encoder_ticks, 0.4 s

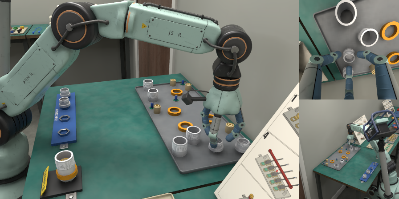R joints 24 25 63 6 79 -70, 553 -220 52, 1 1 -100, 70 71 1, 45, tips 0 -31 147, 27 15 146, -26 15 147. Torso joints 23. Base. Camera 237 -691 444, 23 86 -46, 97 -26 0
2325,2336,2766,2120,2943,1248,45,0,-31,147,27,15,146,-26,15,147,23,0,0,2048

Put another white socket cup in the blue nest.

2324,2338,2782,2121,2925,1247,45,0,-31,147,26,15,146,-26,15,147,23,0,0,2048
